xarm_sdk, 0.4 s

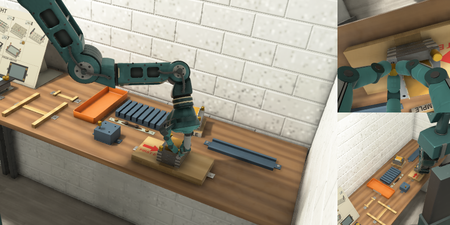R 442 -279 94, 5 4 -100, 28 96 5, 8, tips 0 -13 152, 10 6 153, -11 6 153. Base. Camera -199 -975 794, 55 66 -52, 80 -59 9
arm.set_servo_cartesian([442.0, -279.3, 93.8, 177.1, 2.3, 163.8])
arm.set_gripper_position(46)
arm.move_thumb(0.0, -12.8, 152.2)
arm.move_index(10.3, 5.9, 153.1)
arm.move_middle(-10.7, 6.2, 153.1)
base.move(0.0, 0.0, 0.0)

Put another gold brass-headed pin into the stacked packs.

arm.set_servo_cartesian([441.6, -279.2, 83.9, 177.2, 2.4, 163.8])
arm.set_gripper_position(0)
arm.move_thumb(0.0, -4.3, 147.9)
arm.move_index(0.4, 0.6, 148.0)
arm.move_middle(-1.6, 0.7, 148.4)
base.move(-0.1, 0.0, 0.0)
